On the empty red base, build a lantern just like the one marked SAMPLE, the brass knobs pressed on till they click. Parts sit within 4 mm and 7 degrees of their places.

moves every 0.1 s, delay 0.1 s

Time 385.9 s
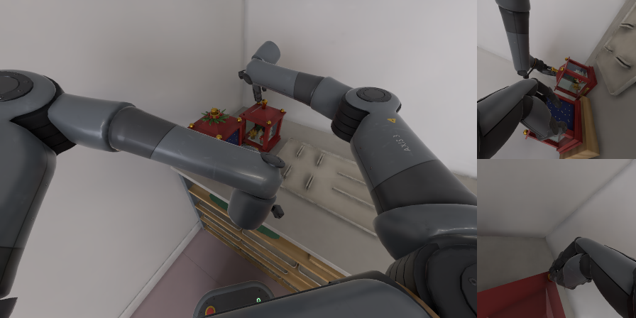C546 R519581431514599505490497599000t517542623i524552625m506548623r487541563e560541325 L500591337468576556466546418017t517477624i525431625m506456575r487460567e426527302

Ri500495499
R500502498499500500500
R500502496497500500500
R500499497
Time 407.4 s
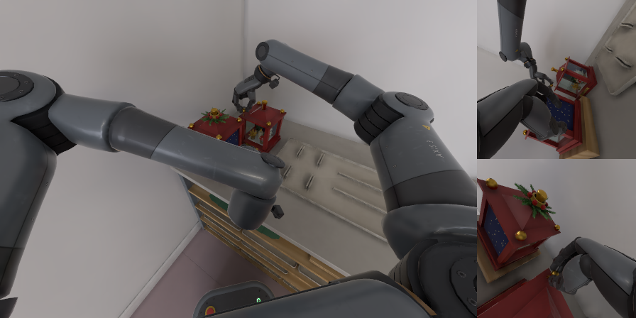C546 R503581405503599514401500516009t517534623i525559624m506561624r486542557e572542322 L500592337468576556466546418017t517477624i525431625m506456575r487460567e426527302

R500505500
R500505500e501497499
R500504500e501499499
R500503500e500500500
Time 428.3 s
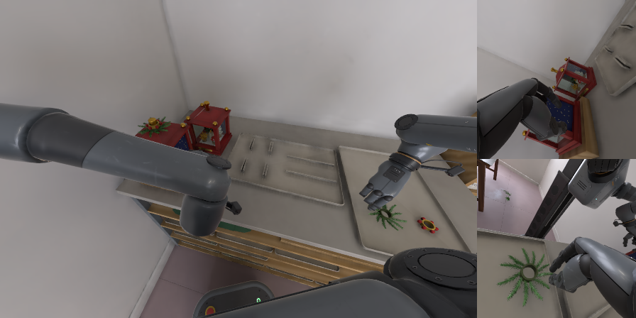C546 R601610316497600497419496442000t516536624i524556625m506544566r487542558e616519261 L464592331453576544492546412017t517477624i525431625m506456575r487460567e405524292

R466474528500517500500
R461480532499517500500
R460482533500516500500
R459482533500516500500
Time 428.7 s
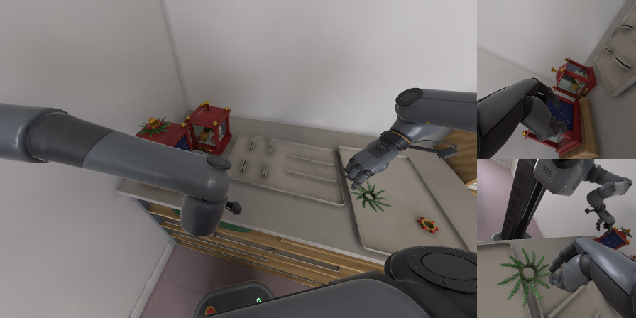C546 R586599328497600497407496464000t516536624i524556625m506545565r487542558e615518260 L464592331453576544492546412017t517477624i525431625m506456575r487460567e406524292

R459482533500516501500
R459482533501516501500
R459482533501516500500
R459482533501516500500
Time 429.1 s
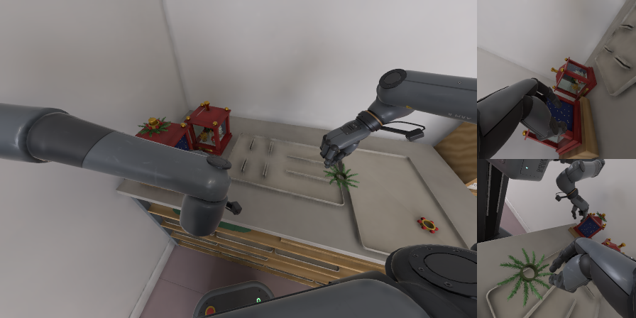C546 R568591342497600498401496487000t516536624i524556625m506545565r487542558e616523266 L464592331453576544492546412017t517477624i525431625m506456575r487460567e406524292

R459483533501516500500
R459483533501517500500
R459483533501517500500t503508498i499493497
R458483534501516500500e491513530
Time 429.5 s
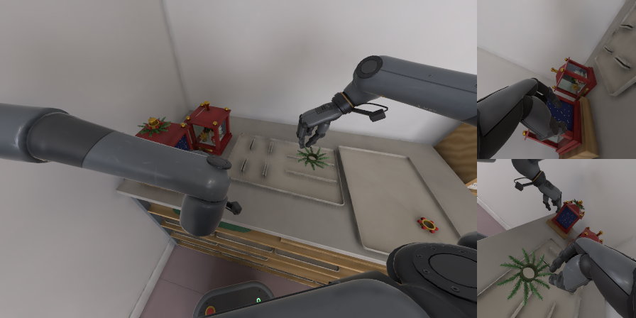C546 R550583356497600499401497512000t516536624i524556625m506545565r487542558e616530276 L464592331453576544492546412017t517477624i525431625m506456575r487460567e406524292

R458484534501516500500
R458484533501516500500
R458484533501517500500
R458484533501517500500
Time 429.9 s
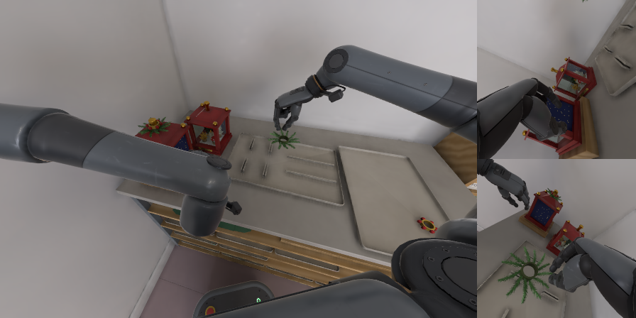C546 R532576371496600499407497536000t517537624i524556625m506545565r487542558e610536291 L464592331453576544492546412017t517477624i525431625m506456575r487460567e406524292

R458485533501516500500
R457486534501516500500e469501533
R457486534501516500500e465498532
R457486533502516500500e462498530
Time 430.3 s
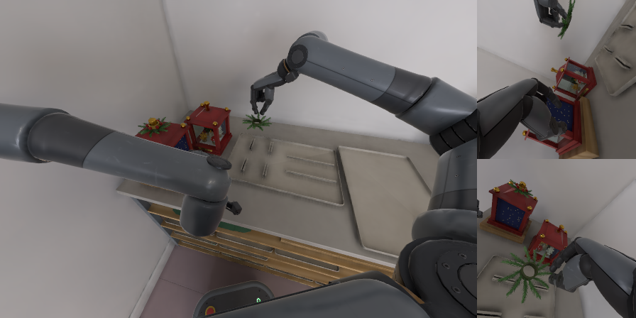C546 R514569385496600500418497557000t517537624i524556625m506545565r487542558e598539306 L464592331453576544492546412017t517477624i525431625m506456575r487460567e406524292

R457486533502517499500e457495528
R457486533501517499500
R457486533501516500500
R457486533501516500500
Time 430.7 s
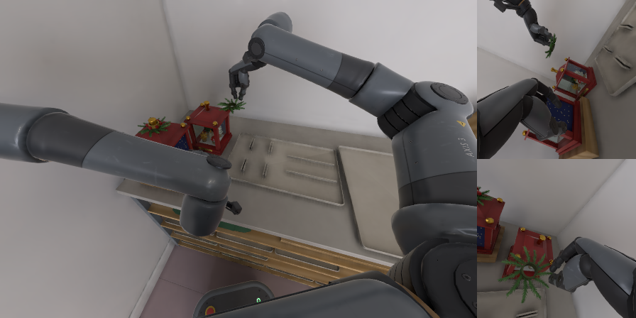C546 R495562399496600501434497575000t517537624i524556625m506545565r487542558e579536318 L464592331453576544492546412017t517477624i525431625m506456575r487460567e406524292

R458488533501517499500
R462497530501518499500
R467507525502517499500
R480516516502513499500
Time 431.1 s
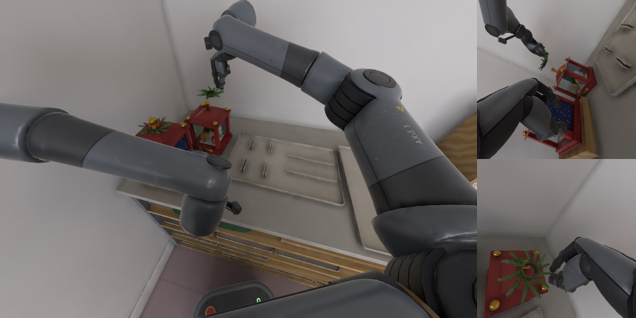C546 R478559412497600501456497590000t517537624i524556625m506545565r487542558e554533325 L464592331453576544492546412017t517477624i525431625m506456575r487460567e406524292

R494520507501508499500
R501515502501504500500
R502506500
hold
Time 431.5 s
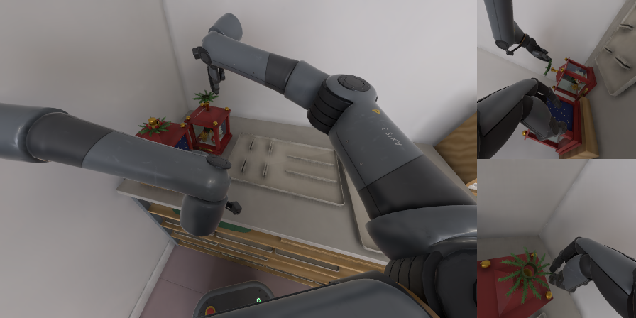C546 R474565415497600503465496594000t517537624i524556625m506545565r487542558e545535325 L464592331453576544492546412017t517477624i525431625m506456575r487460567e405524292

R499499500
hold
hold
hold
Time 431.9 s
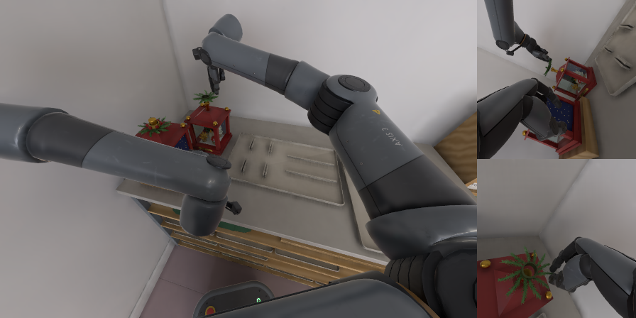C546 R474565415497600503465496594000t517537624i524556625m506545565r487542558e546535325 L464592331453576544492546412017t517477624i525431625m506456575r487460567e406524292

R501503500501500501500
R501506500502500503500e511502501
R501508500
R500508500
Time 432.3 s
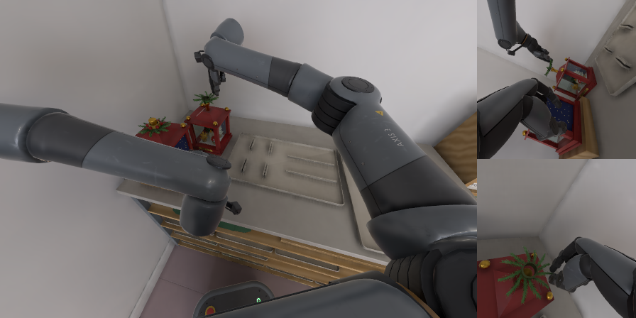C546 R474567415495600505465494594000t517537624i524556625m506545565r487542558e548536325 L464592331453576544492546412017t517477624i525431625m506456575r487460567e406524292

R500508500
R500508500
R500510500
R500511500
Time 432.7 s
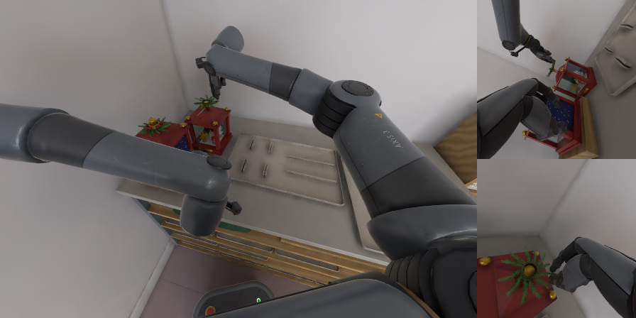C546 R474570415495600505465494594000t517537624i524556625m506545565r487542558e549538326 L464592331453576544492546412017t517477624i525431625m506456575r487460567e406524292

R500512500
R500512500
R500507499
R500502499
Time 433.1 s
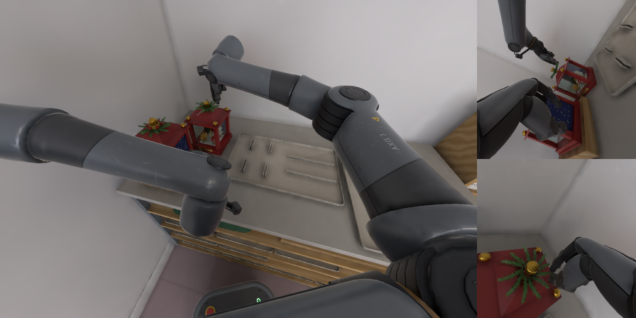C546 R474575415495600505465494594000t517537624i524556625m506545565r487542558e550540326 L464592331453576544492546412017t517477624i525431625m506456575r487460567e406524292

hold
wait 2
R502503499
R503505498t501505499i499494498
Rt501502499i500498499
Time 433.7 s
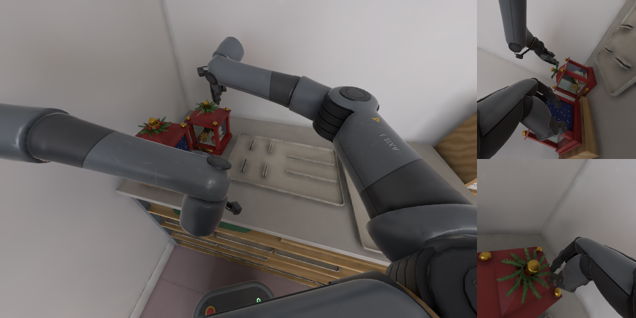C546 R474576415495600505465494593000t517537624i524556625m506545565r487542558e551541326 L464592331453576544492546412017t517477624i525431625m506456575r487460567e406524292

Rt500499500i500501500
Rt500499500i500502500
Rt500498500i500502500
R500500500t500498500i500502500
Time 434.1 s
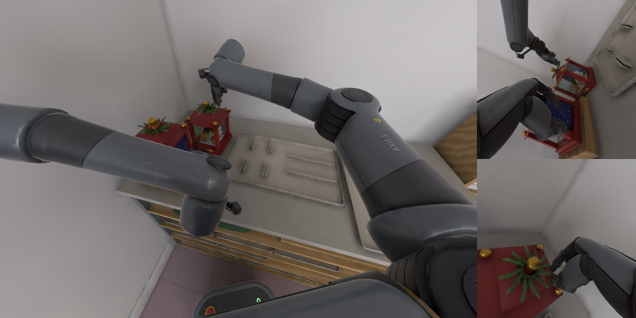C546 R475577414495600505465494594000t517535624i524558625m506545565r487542558e551541326 L464592331453576544492546412017t517477624i525431625m506456575r487460567e406524292

Rt500496500i500503500
Rt500498500m500499503r500499503
Rm500500505r500499505
Rm500499507r500499505
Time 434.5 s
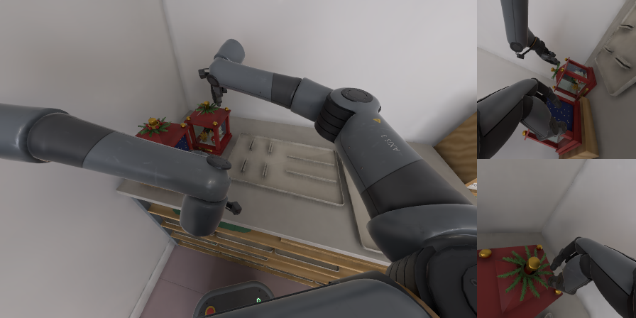C546 R475577415495600505465494594004t517532624i525560625m506545566r487542558e551541326 L464592331453576544492546412017t517477624i525431625m506456575r487460567e406524292

Rm500500506r500499505
Rm500500505r500499504
R500499500r500500503
R500494500r500500502
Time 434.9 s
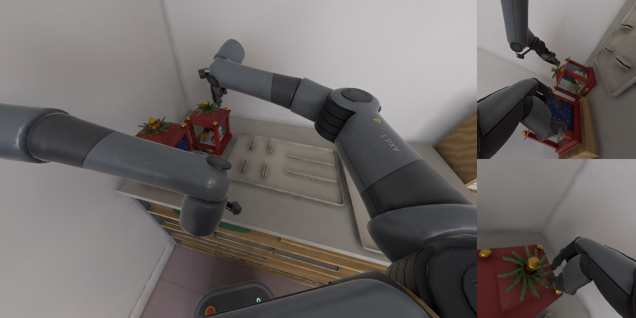C546 R475577415495600505465494594004t517532624i525561625m506544573r487540564e551541326 L464592331453576544492546412017t517477624i525431625m506456575r487460567e406524292

R500489499
R500487499
R500488500
R500493500
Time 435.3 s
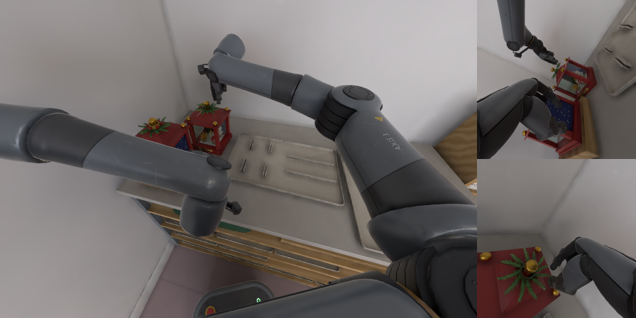C546 R475573414495600505465493594004t517532624i525561625m506544575r487540566e551540326 L464592331453576544492546412017t517477624i525431625m506456575r487460567e406524292

hold
hold
hold
hold
R505489497500498499500t500495500i500504500
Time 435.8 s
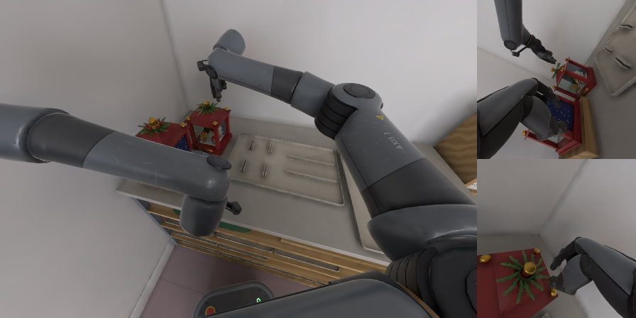C546 R475572414495600505465494594004t517532624i525561625m506544575r487540566e551539326 L464592331453576544492546412017t517477624i525431625m506456575r487460567e406524292

R512480492500496499500t500490500i501510500e515488498
R526487483500492500500t500485500i501515500
R540501474500488500500t500482500i501517500
R547509471500486500500
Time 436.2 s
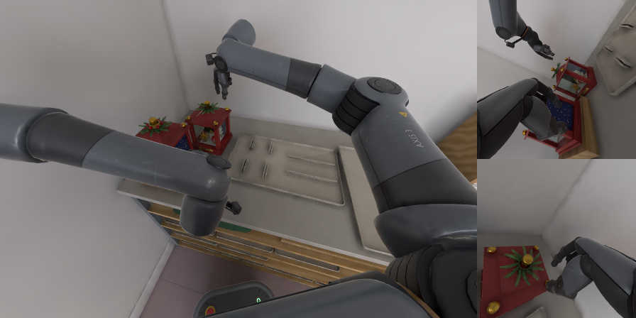C546 R483567409495600505457494590021t517521624i526572625m506544575r487540566e559536325 L464592331453577544492546412017t517477624i525431625m506456575r487460567e406524292

R548511471500485500500
R545511470500485500500
R544510470499485499500e547499473
R545511470499485499500i500501500
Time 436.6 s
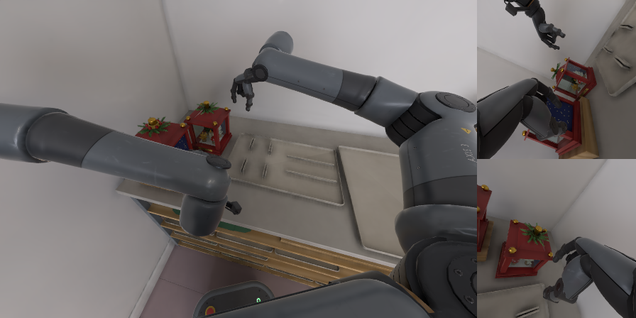C546 R503571397494600505439493579036t516511624i527581625m506544575r487540566e584539316 L464592331453577544492546412017t517477624i525431625m506456575r487460567e405524292

R546511470499485500500
R546511471499485500500
R546511471499485499500
R545511471500485499500
